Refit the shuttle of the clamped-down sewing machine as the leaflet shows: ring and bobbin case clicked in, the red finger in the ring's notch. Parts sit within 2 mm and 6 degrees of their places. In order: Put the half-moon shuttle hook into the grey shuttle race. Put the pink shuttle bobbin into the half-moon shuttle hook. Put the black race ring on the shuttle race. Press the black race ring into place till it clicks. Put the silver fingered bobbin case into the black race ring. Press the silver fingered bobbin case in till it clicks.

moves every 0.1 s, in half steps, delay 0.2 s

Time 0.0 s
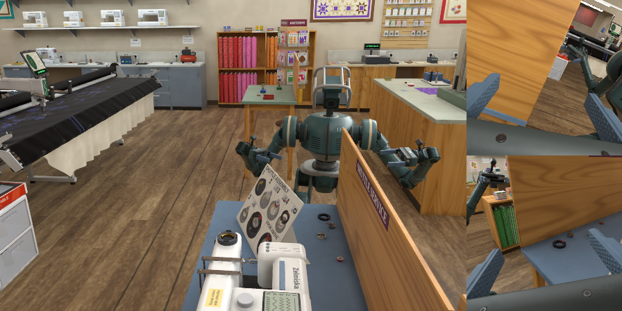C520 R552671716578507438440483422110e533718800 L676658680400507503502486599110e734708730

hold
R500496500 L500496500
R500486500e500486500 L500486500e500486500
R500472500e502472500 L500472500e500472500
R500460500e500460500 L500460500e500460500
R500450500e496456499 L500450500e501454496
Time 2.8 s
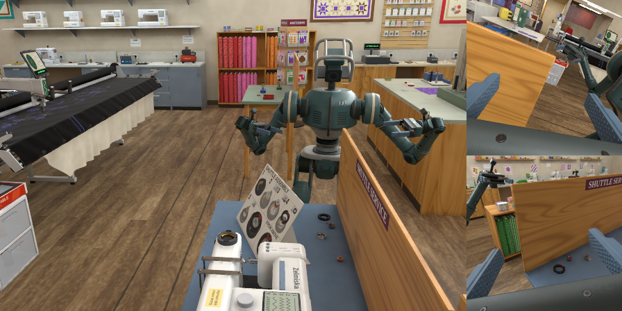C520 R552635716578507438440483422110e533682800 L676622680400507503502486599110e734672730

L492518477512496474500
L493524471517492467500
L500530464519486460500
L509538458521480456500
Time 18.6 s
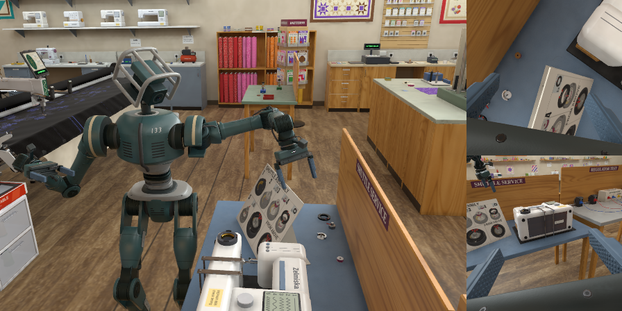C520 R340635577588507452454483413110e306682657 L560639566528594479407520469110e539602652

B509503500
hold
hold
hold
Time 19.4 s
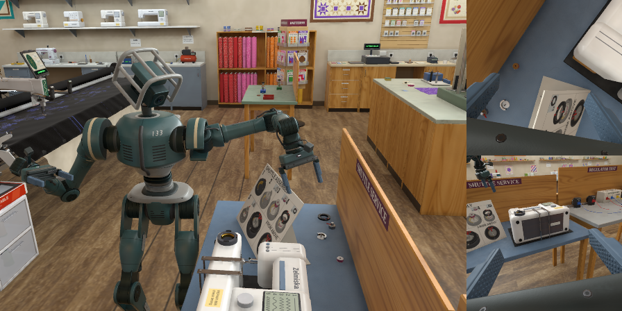C520 R343635569588507452454483413110e309682649 L563639558528594479407520469110e542602644

L517506558497478502460
L526508589497466505460
L531510608497458505460
L534512618495454504460e461474589
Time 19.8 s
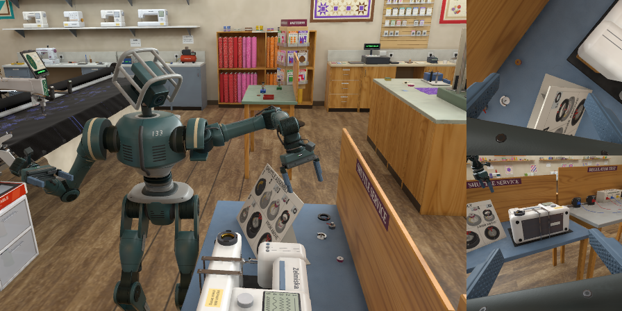C520 R343635568588507452454483413110e309682649 L564640562528594479409520464110e540599649

L535512623495452504460e458486586
L536514621495452504460
L536520617495452504460
L537544603495448504461
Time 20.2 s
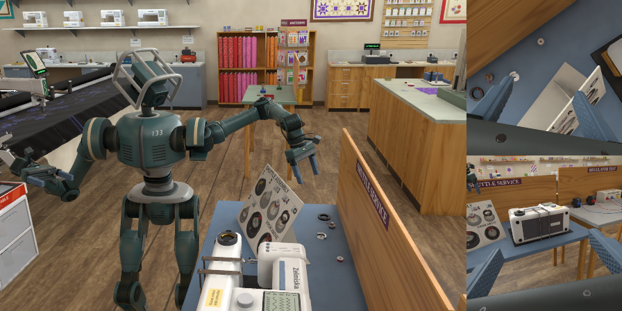C520 R343635569588507452454483413110e309682649 L571642584531594485423515438077e532593667

L538570582494444505500
L538596552494446505500
L534612527493450508500e523528484
L529620511493456508500e533536471
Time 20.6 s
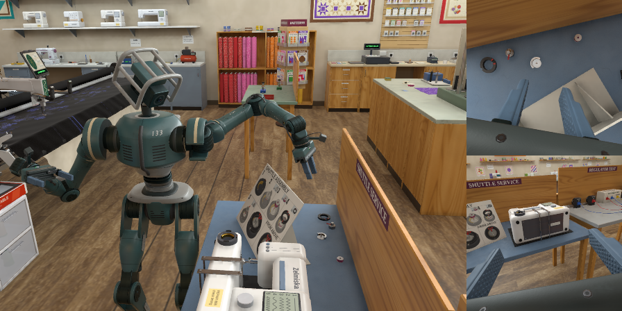C520 R343635569588507452454483413110e309682649 L579651610532594494455509411036e525592678

L527622502495458507500e538536460
L526622497497458505500e539538452
L526620497495458504500e540540444
L524616499495458504500e536540442
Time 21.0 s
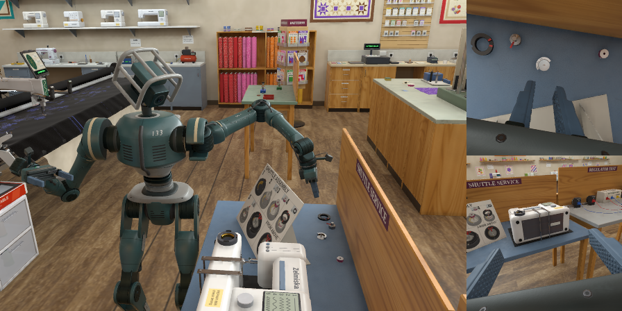C520 R343635569588507452454483413110e309682649 L585673614529596499484504401024e531599673

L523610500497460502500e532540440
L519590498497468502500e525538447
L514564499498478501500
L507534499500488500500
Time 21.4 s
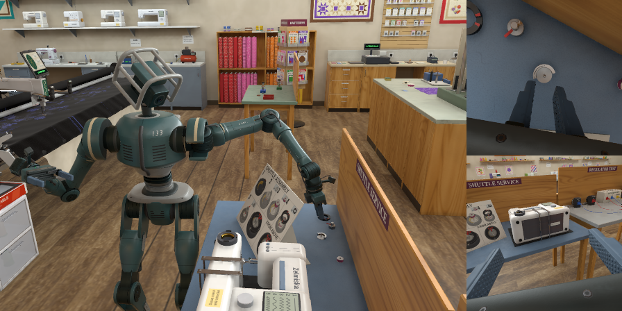C520 R343635569588507452454483413110e309682649 L591701613524597505518500402024e539607660

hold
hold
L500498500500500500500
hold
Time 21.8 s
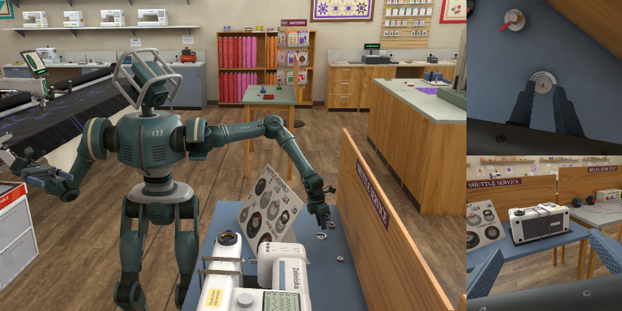C520 R343635569588507452454483413110e309682649 L593710613523597507528500404024e541611654

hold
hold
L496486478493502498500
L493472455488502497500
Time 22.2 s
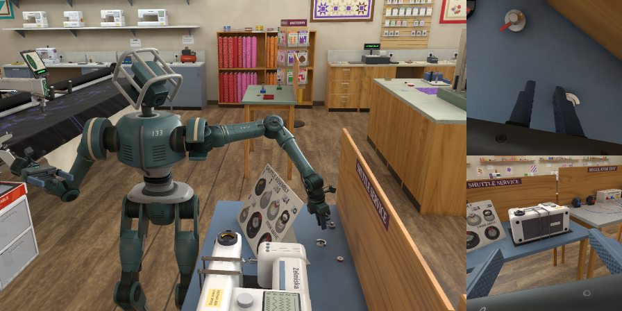C520 R343635569588507452454483413110e309682649 L593710613523597507529500404024e541611654

L489472440492500506500
L485486438500500516500
L488516456502500516500
L494536482503500513500
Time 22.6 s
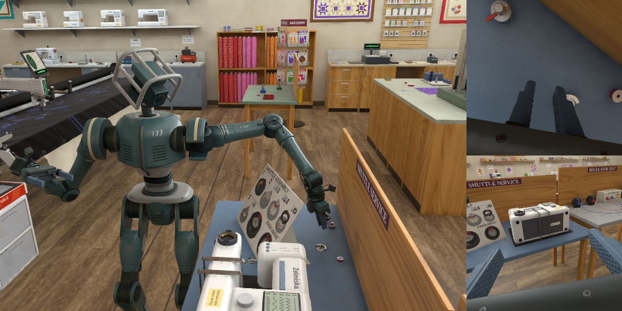C520 R343635569588507452454483413110e309682649 L592706607524597502528495404024e541611654

L498530497
hold
hold
hold
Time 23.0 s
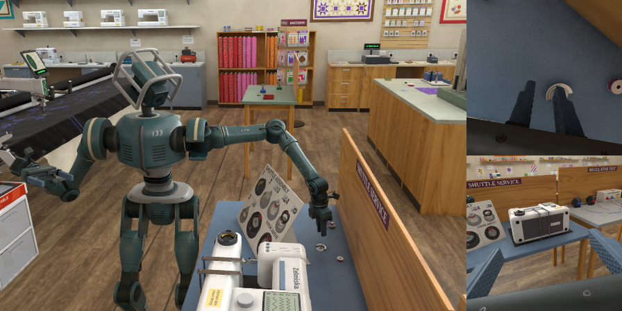C520 R343635569588507452454483413110e309682649 L590710599513599503528499404024e543614646

L501500502501500502500
L500500497
L498500481498510497500
L494498464498520494500
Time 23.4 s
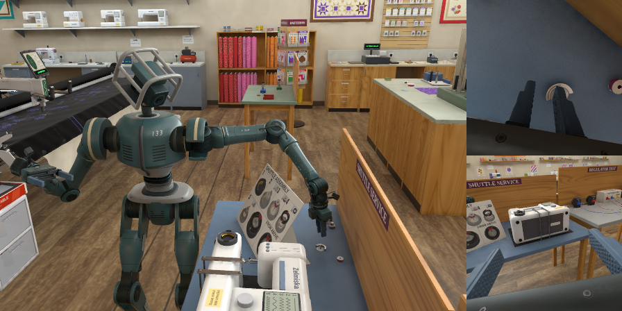C520 R343635569588507452454483413110e309682649 L590710600513599503528500404024e543614646

L491498459502524499500
L490500462504520505500
L494500477502512503500
hold
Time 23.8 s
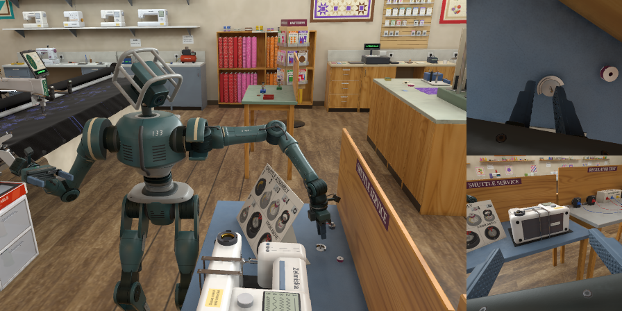C520 R343635569588507452454483413110e309682649 L589710594515599502517499401024e544615643

hold
hold
hold
hold
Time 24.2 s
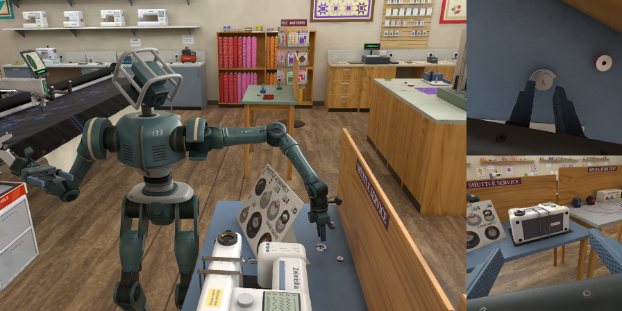C520 R343635569588507452454483413110e309682649 L588710591514599502512500401024e544616641

hold
L500502503
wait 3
L500514497
L500528497498502501500
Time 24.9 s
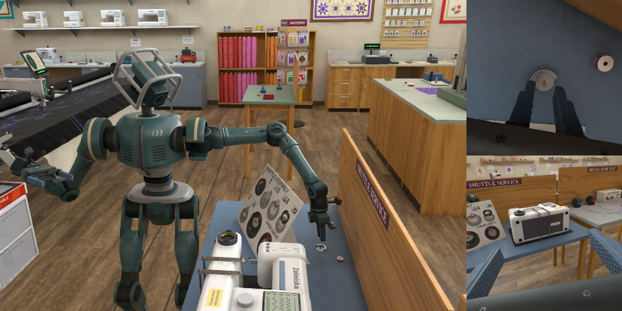C520 R343635569588507452454483413110e309682649 L588710591514599502512500401024e544616641

L500534497
L499532498
L499524498
L500516500
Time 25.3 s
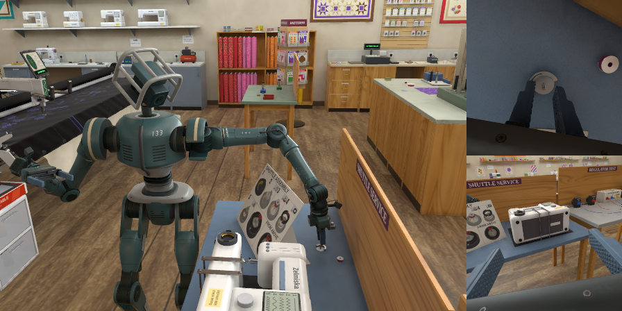C520 R343635569588507452454483413110e309682649 L588715591513599501511500401024e544617639

L500508500
hold
hold
L500500500500500500476
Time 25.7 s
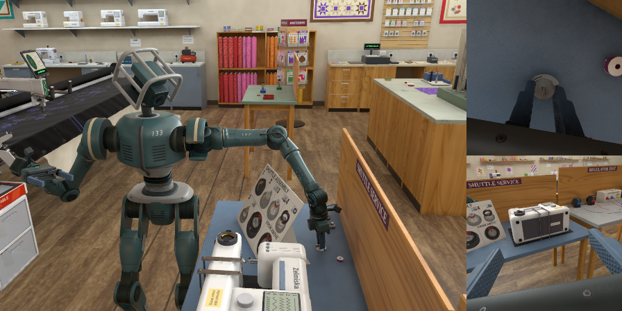C520 R343635569588507452454483413110e309682649 L588719590513599501511500401024e544618636

hold
hold
hold
hold
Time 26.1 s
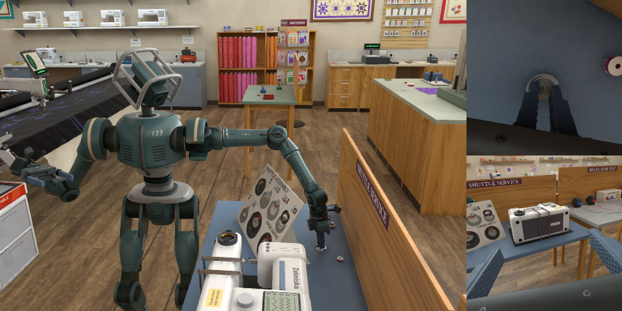C520 R343635569588507452454483413110e309682649 L588719590513599501511500401010e544618636

hold
hold
L500492500
L500482500
L501470502
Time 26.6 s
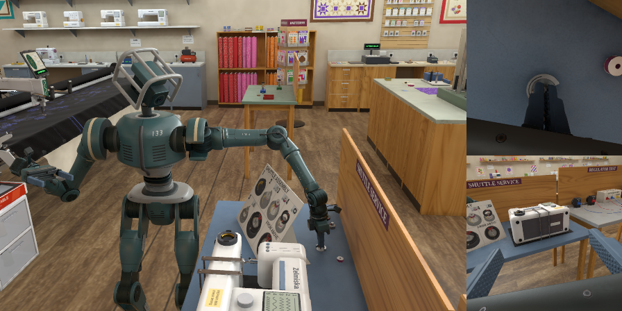C520 R343635569588507452454483413110e309682649 L588719590513599501511500401003e544618636

L500460500e499494531
L500456500
L500458500
L501474502
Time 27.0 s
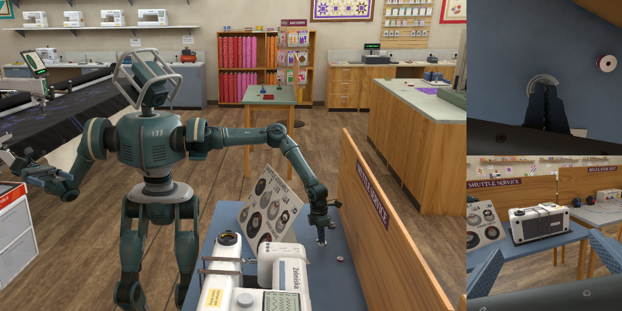C520 R343635569588507452454483413110e309682649 L588712590513599501511499401003e544617640

hold
hold
hold
L499470498500510497500
L496436498501524494500
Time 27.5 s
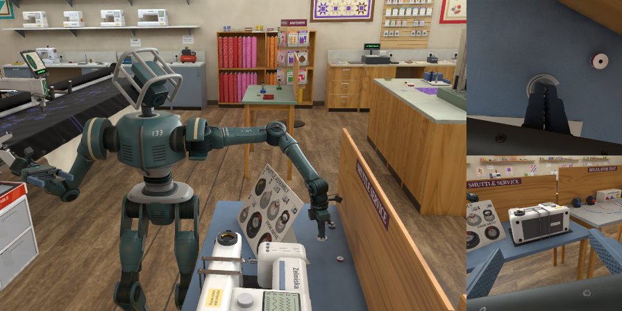C520 R343635569588507452454483413110e309682649 L588707591513599501511500401003e544616643

L492404499501534492500
L490388500501540492500e486484559
L489376499503544490500
L489372499501546489500
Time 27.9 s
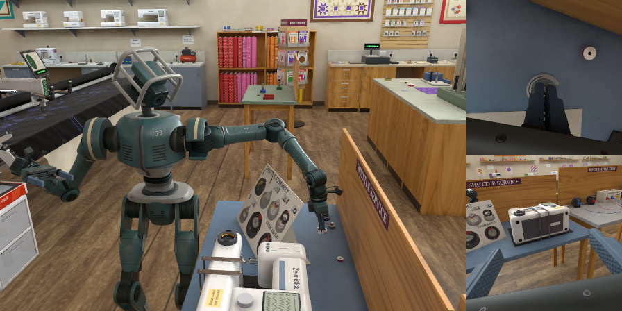C520 R343635569588507452454483413110e309682649 L587696590517599499496500400003e543613650

L490372500503548488500
L492374499506546488500e488484527
L488376494506548488500e490488520
L480378490507550487500e493488513
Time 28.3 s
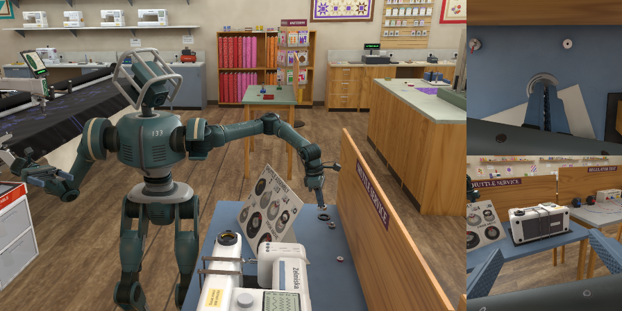C520 R343635569588507452454483413110e309682648 L585669590524597494464503407003e539608661

L460390478507556487500e498492501
L436412461510562487500e504498489
L414450442511564491500
L401488432511562494500
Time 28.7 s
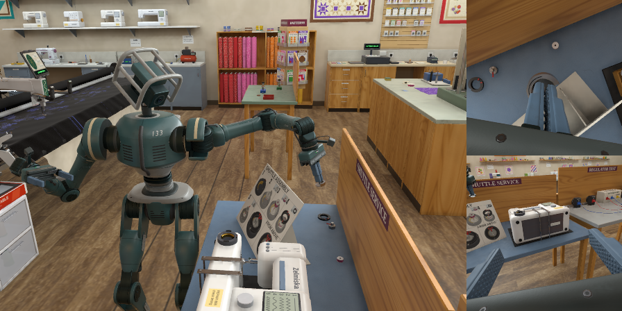C520 R343635569588507452454483413110e309682649 L580644588530595489433512426003e538606663

L395514427509558498500
L395528427507554499500
L396532429508550501500
L396532429510550503500
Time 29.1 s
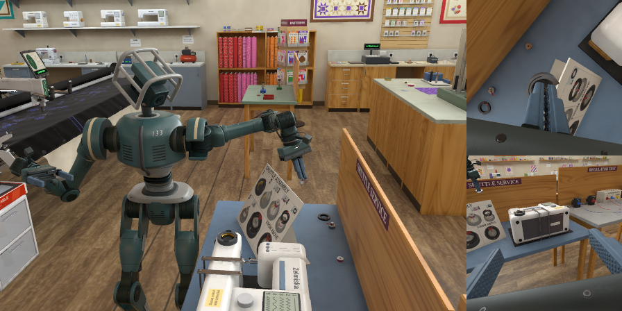C520 R343635569588507452454483413110e309682649 L563638577530594483411521459003e540607657

L393532429511550504500
L393532429512550506500
L395532430512552509500
L395532430511552511500
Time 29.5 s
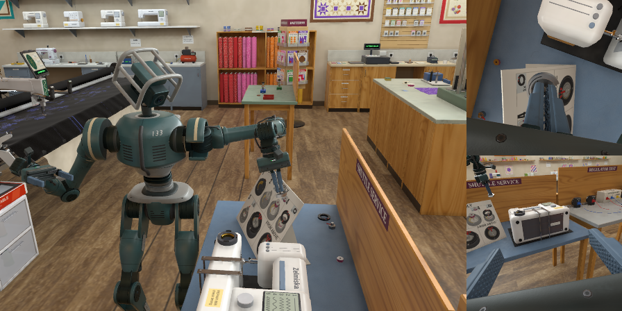C520 R343635569588507452454483413110e309682649 L539645560521596480402521501003e544610642

L394530433511552511500
L394530433511552514500e477542393
L398534435510550515500e470536404
L405538440507546515500e466534415
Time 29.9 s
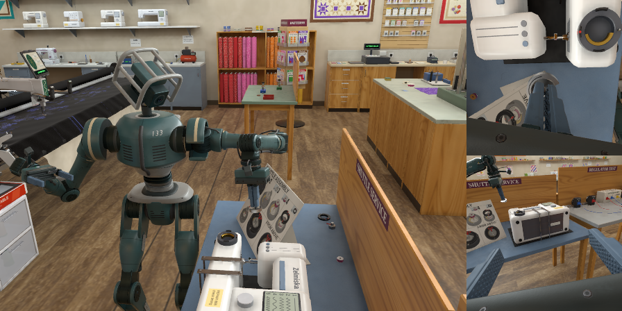C520 R343635569588507452454483413110e309682649 L516652545507598484409513539003e543620619

L428542457503534510500e473528443
L455540472502522506500e484520470
L480524488501510504500
hold
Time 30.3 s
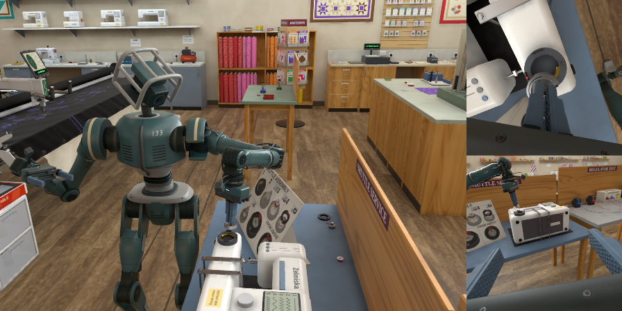C520 R343635568588507452454483413110e309682649 L497660533493599490426501567003e536627601

L500500500
hold
L502500499
L505500496499500498500
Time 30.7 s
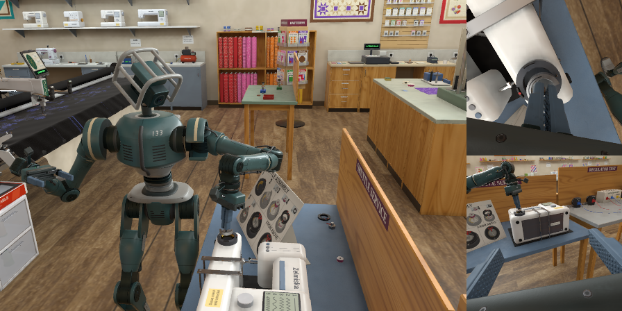C520 R343635569588507452454483413110e309682649 L494663531490599491429500570003e535628599

L508502491
L507504492
L502506496
L500510500
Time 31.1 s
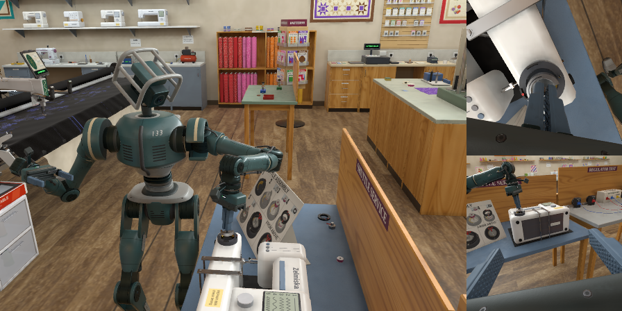C520 R343635569588507452454483413110e309682649 L495663530491599490429501570003e535628599

L500514500
L500516500
L500514500
L500512500
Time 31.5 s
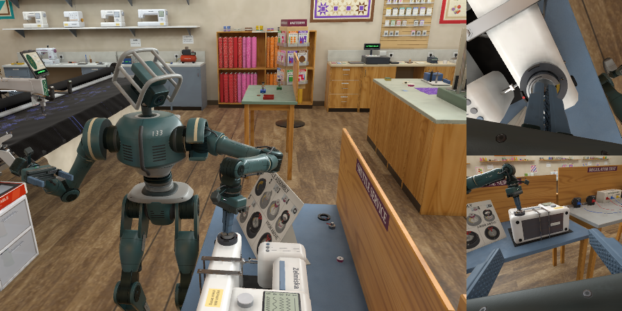C520 R343635569588507452454483413110e309682649 L495666530491599490429501570003e535629599

L501512502
L500510500
L500506500
hold
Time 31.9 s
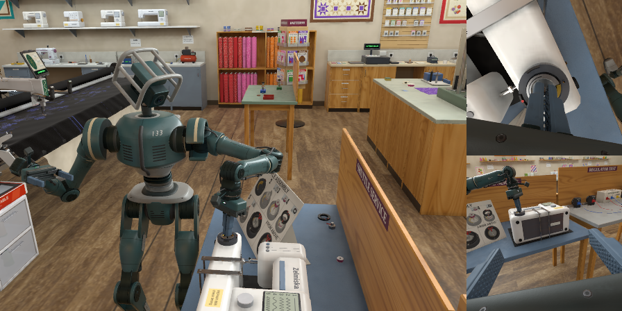C520 R343635569588507452454483413110e309682649 L495668530491599490429501570003e535629600

hold
L500500500
hold
L500500500500500500512
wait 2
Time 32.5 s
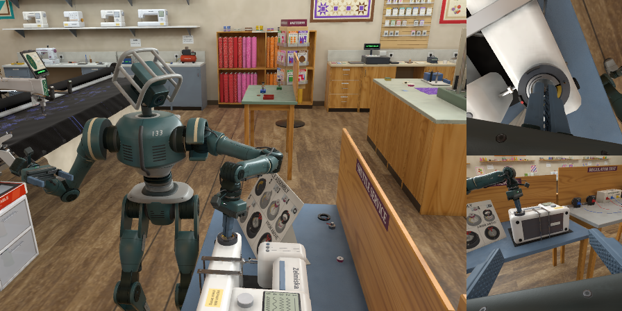C520 R343635569588507452454483413110e309682649 L495669530491599490429501570003e535630600

hold
L501496502
L508476504499504498500
L521454507496508495526
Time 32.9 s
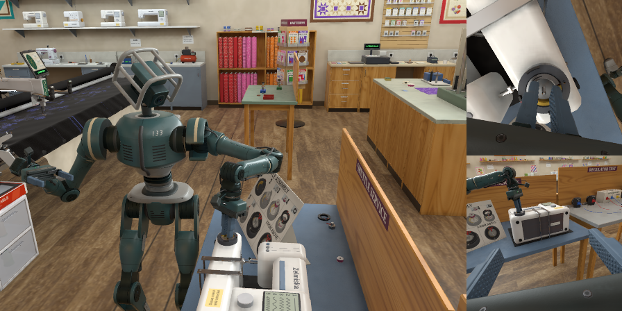C520 R343635569588507452454483413110e309682649 L495669530491599490429501570015e535630600

L552448521493520488500
L587454533492532481500
L609462542490540475500
L614468543491542472500
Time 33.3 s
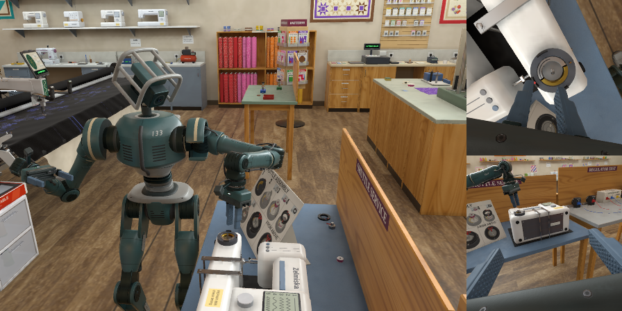C520 R343635569588507452454483413110e309682649 L503660533496599487437507577032e537627603

L614472545493544472500
L614474545496544472500
L614472545499544473500
L613472544500542474500
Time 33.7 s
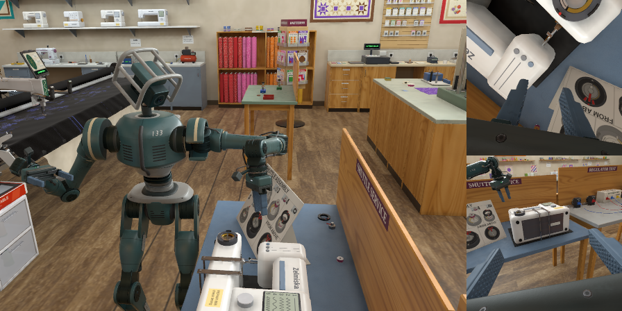C520 R343635569588507452454483413110e309682649 L527654542510598481466522592041e543620620

L614472545504542476500
L613474547508542478500e497480558
L611474545510542480500e496486546
L611474545511542481500e496488536
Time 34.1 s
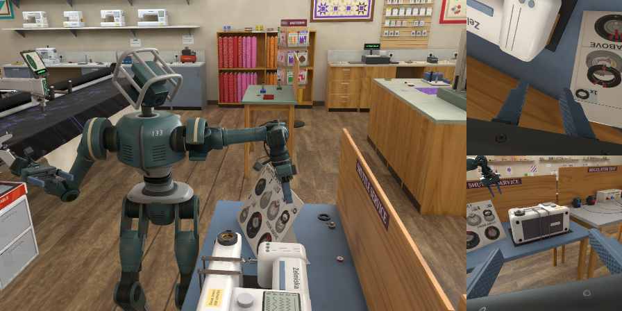C520 R343635569588507452454483413110e309682649 L551648552521595477500524597041e544612636

L613474547513544485500e495490529
L611478548515544486500e496494518
L610496546515542486500e499498508
L607520543515538486500
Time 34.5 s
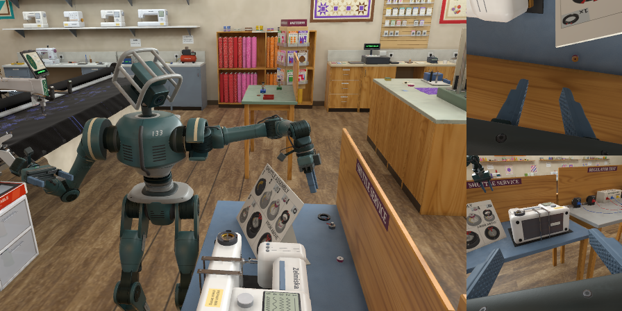C520 R343635569588507452454483413110e309682649 L572643561525594477528515595041e543609644

L589556532511530489500
L564590521509522493500
L539610510505512496500
L521620501
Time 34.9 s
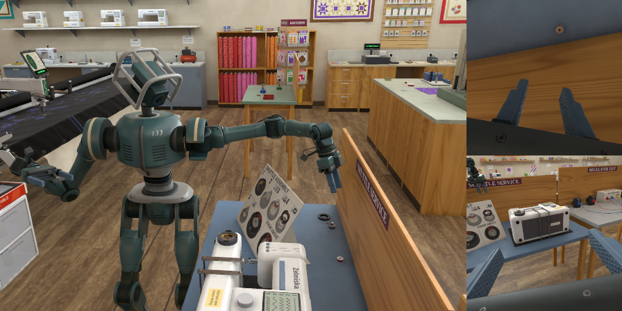C520 R343635569588507452454483413110e309682649 L593647570527594479553503585041e543609646

L512622499
L509624498
L510622500
L510622497
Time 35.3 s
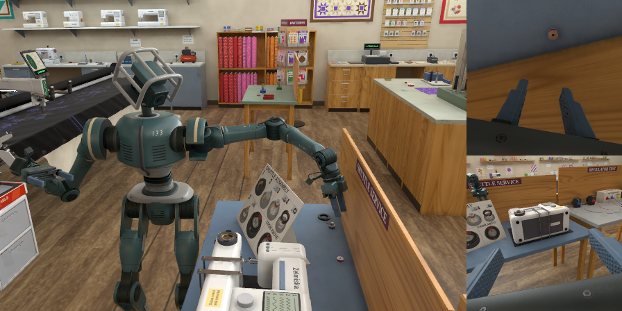C520 R343635569588507452454483413110e309682649 L600674571528594480558501582041e543610644

L512618499
L510612500
L507590499
L504566499
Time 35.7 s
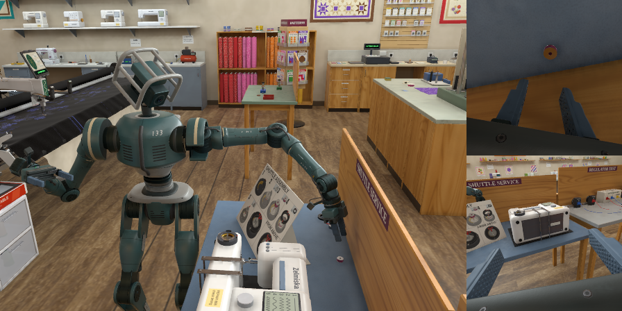C520 R343635569588507452454483413110e309682649 L602697570528594480558500582041e544615635

L503534500
L503512500
hold
hold
